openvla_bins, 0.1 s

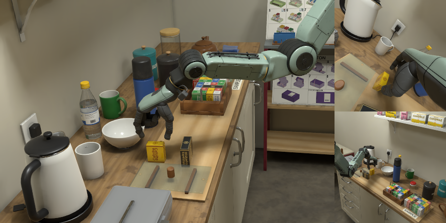R -41 71 1436, 4 90 44, -98 -5 21, 41, tips 19 15 149, 20 98 150, 8 52 89, -13 48 79. Camera 776, -9 -90 -42

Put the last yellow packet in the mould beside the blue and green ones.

128 132 131 128 128 128 91 128 128 128 128 128 128 128 128 128 128 128 128
